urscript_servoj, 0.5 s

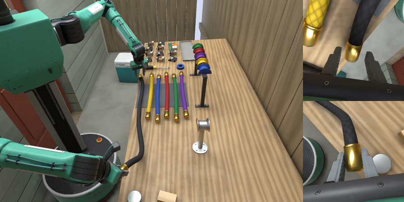R joints 72 2 -81 46 103 -70 110, 701 111 126, -15 52 -84, 96 28 0, 29. L joints 90 132 -130 122 62 -68 -19, 78 606 41, -20 6 -98, -31 -95 1, 44. Torso joints 710. Camera 1138 -1 828, -64 41 -65, 60 80 -8
servoj([1.2623, 0.0269, -1.4170, 0.7988, 1.7892, -1.2164, 1.9241]) # right
rq_move(188) # right
servoj([1.5643, 2.2975, -2.2719, 2.1246, 1.0756, -1.1846, -0.3309]) # left
rq_move(152) # left
set_torso([0.710])

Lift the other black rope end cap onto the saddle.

servoj([1.2665, 0.0302, -1.4154, 0.8062, 1.7910, -1.2192, 1.9291]) # right
rq_move(255) # right
servoj([1.5784, 2.2827, -2.3224, 2.0938, 1.0545, -1.1446, -0.3241]) # left
set_torso([0.706])
